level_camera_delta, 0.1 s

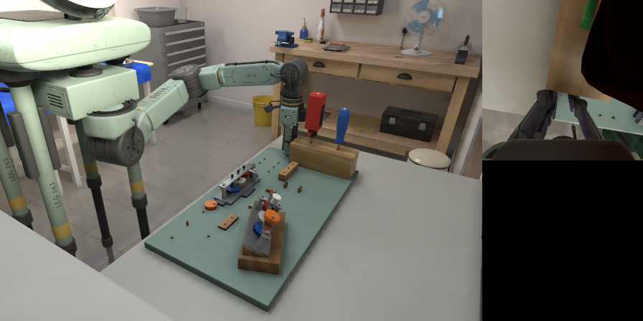R 157 487 1003, 0 100 0, -34 0 -94, 18. Base. Camera 1384, 0 47 88, 100 -1 0

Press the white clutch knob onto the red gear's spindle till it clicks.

R500495500500500500490
